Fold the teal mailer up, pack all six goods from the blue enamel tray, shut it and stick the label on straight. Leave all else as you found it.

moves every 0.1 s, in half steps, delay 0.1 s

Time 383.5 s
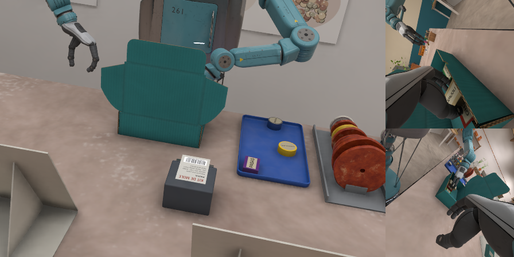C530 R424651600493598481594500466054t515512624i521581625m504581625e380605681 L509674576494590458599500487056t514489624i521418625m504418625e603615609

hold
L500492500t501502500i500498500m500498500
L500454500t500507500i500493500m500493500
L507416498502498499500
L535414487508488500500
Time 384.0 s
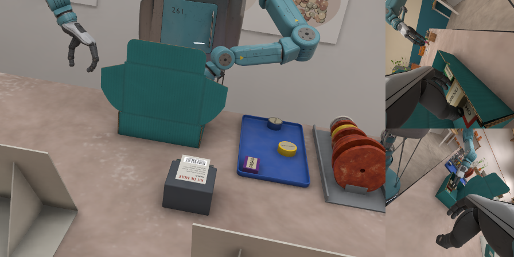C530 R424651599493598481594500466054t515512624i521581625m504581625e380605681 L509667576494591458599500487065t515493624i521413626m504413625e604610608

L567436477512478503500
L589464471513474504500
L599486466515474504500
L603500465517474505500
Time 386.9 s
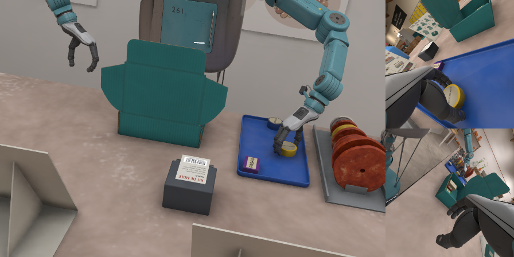C530 R424651600493598481594500466054t515512624i521581625m504581625e380605681 L594680553500600500580500560070t515496624i521411625m504411625e630604628

Lt500497500i500502500m500503500
Lt500491500i500508500m500508500
Lt500488500i500512500m500512500
Lt500489500i500511500m500511500
Lt500497500i500502500m500501500
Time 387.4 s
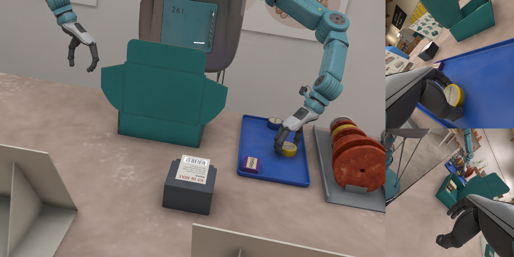C530 R424651600493598481594500466054t515512624i521581625m504581625e380605681 L594680552500600500580500560055t515488625i521418626m504418625e630604628

Lt501489499i500504499m500501499
Lt501481497i499509498m500504498
Lt501481497i499511498
L500498500t501480497i499514499m501509499
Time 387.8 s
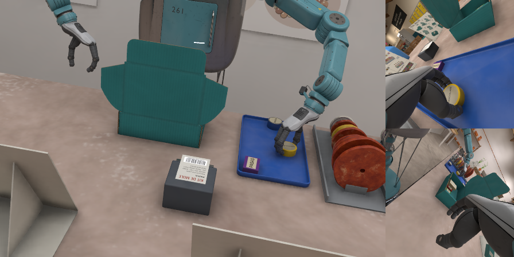C530 R424651600493598481594500466054t515512624i521581625m504581625e380605681 L594680552500600500580500560051t515485624i521420625m504419625e630604628

L500488500
L500474500
L500452500
L500438500
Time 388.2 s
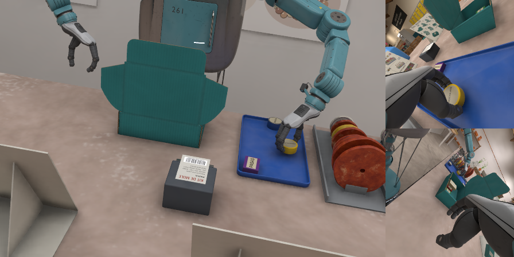C530 R424651600493598481594500466054t515512624i521581625m504581625e380605681 L594676552500600500580500560050t515486624i521421626m504420626e631603629

L499454502
hold
hold
hold
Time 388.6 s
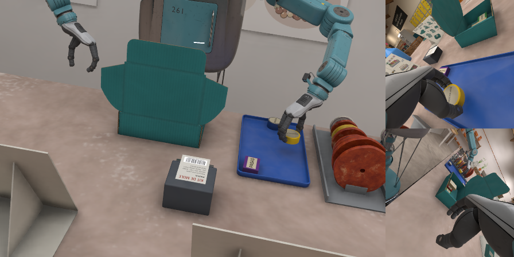C530 R424651600493598481594500466054t515512624i521581625m504581625e380605681 L594669553500600500580500560050t515486624i521421626m504420626e633600630

L469474508500490500500
L433452516500480500500e513466506
L408456524500478500500e506474500
L399474526500478500500
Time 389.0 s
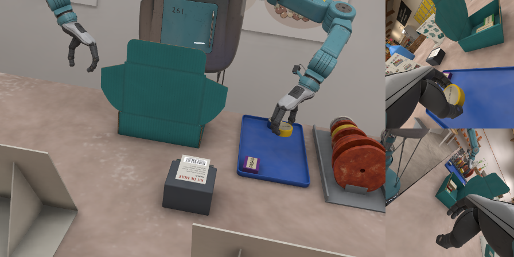C530 R424651600493598481594500466054t515512624i521581625m504581625e380605681 L582662556500600500572500569050t515486624i521421626m504420626e635595631

L394484528500478500500
L392486528499476502500
L390484527499476502500
L393484526499476502500
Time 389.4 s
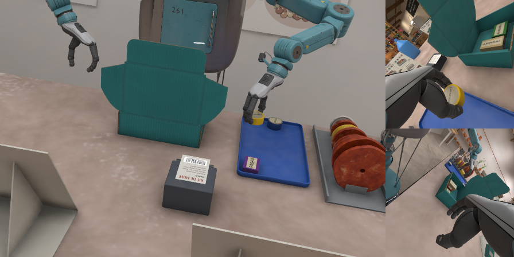C530 R424651600493598481594500466054t515512624i521581625m504581625e380605681 L562659561500600500562500579050t515486624i521421626m504420626e632597627

L395486526500476500500
L395488526502476501500e435524442
L392490528500478500500
L391492525500478500500
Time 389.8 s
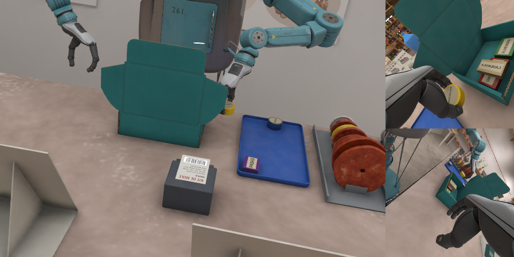C530 R424651600493598481594500466054t515512624i521581625m504581625e380605681 L539656566500600500547500588050t515486624i521421626m504420626e621602616

L391496525499476502500
L393500526499476502500e390528454
L392500528500478500500e382522460
L391500525500478500500e376520469
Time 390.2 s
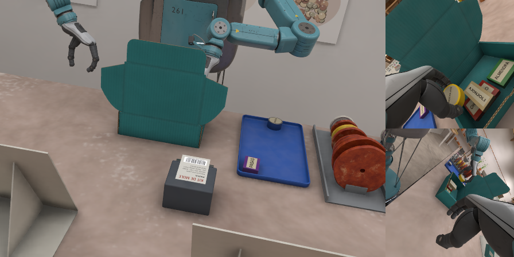C530 R424650599493598481594500466054t515512624i521581625m504581625e380605681 L516656572500600500531500595050t515486624i521421626m504420626e600609605

L391500525500478500500e372518481
L393502526500480500500e373514493
L397512525500486500500e384514505
L410524522498492499500e403514512
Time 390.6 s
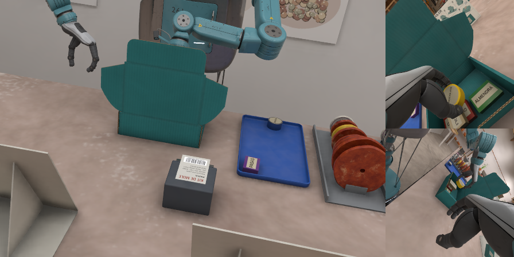C530 R424650600493598481594500466054t515512624i521581625m504581625e380605681 L492656577500600501516499599050t515486624i521421626m504420626e573613600

L446518514e443508509
L482506505499500502500
hold
hold
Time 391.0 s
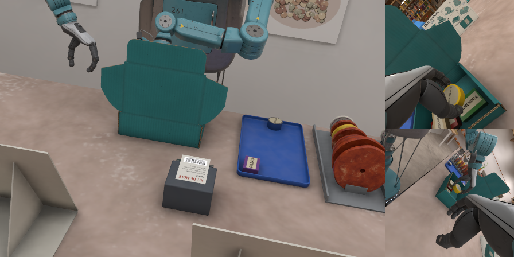C530 R424651600493598481594500466054t515512624i521581625m504581625e380605681 L483659579500600500514500599050t515486624i521421626m504420626e560615602

L498524499
L496548501
L496556501
L496554501
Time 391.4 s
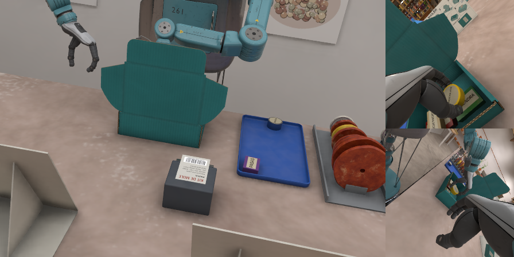C530 R424651600493598481594500466054t515512624i521581625m504581625e380605681 L482667579500600500514500599050t515486624i521421626m504420626e560618604

L498544501
L499532502t500485498i500510499m500506499
L500516500t500495500i500503500m500502500
Lt500501500i500499500m500499500
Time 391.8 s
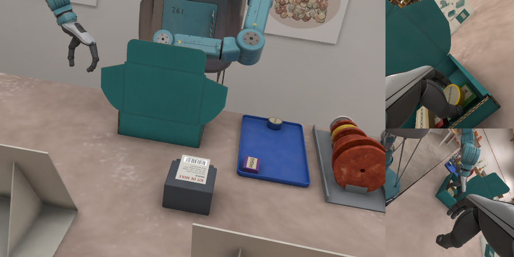C530 R424651600493598481594500466054t515512624i521581625m504581625e380605681 L482674580500600500514500599051t515486625i521421626m504420626e559621606

Lt500501500i500499500m500499500
Lt500501500i500498500m500498500
Lt500502500i500498500m500498500
Lt500505500i500495500m500495500
Lt500506500i500494500m500495500
hold
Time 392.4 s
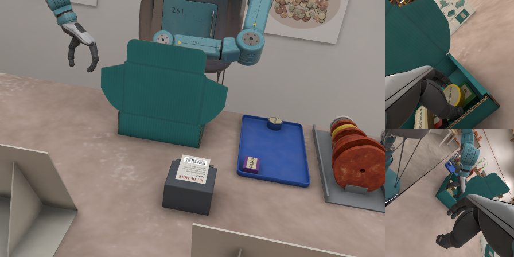C530 R424651600493598481594500466054t515512624i521581625m504581625e380605681 L482674580500600500514500599058t515490625i521417626m504416626e559622606

Lt500502500
L500492500t500503500i500497500m500496500
L502454501t500505500i500495500m500495500e500474485
L506416500
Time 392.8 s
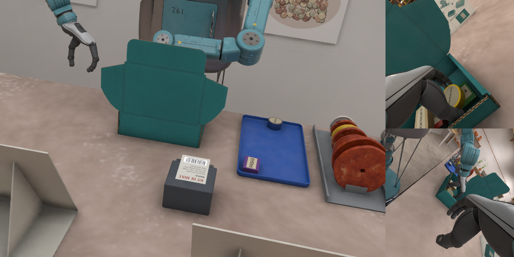C530 R424651600493598481594500466054t515512624i521581625m504581625e380605681 L482674580500600500514500599068t515495625i521412626m504412626e559621606

L533414495499500496500m500498499
L565434491500502494500
L589464488500502494500
L603486488500502494500e591486493
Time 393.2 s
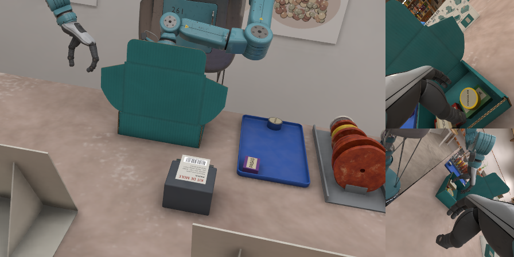C530 R424651600493598481594500466054t515512624i521581625m504581625e380605681 L489658579502600499514500599076t515499625i521408626m504408625e565614601

L607498489500502492500e598484501
L608500487498502491500e597484509
L608500487498502491500e598484515
L608500487500502492500e598484521
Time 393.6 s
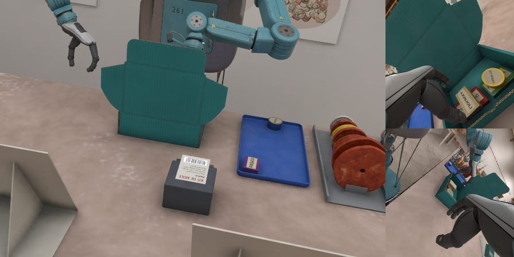C530 R424650600493598481594500466054t515512624i521581625m504581625e380605681 L512656576507600498516501599076t515499625i521408626m504408625e586611601

L608502485500500492500e596480529
L606504484500500492500e592478536
L605508480498502491500e588476542
L605512474498502493500
